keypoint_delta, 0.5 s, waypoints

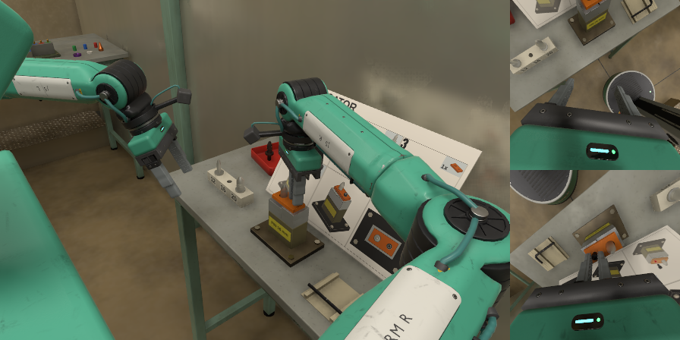R 86 461 635, 1 100 -1, -25 1 97, 12. L -148 419 637, 42 91 -5, -9 -1 -100, 80. Base. Camera 1442, 0 53 85, 100 0 0

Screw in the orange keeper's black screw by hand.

R498500500475500519521500483 L500500500 B500500500
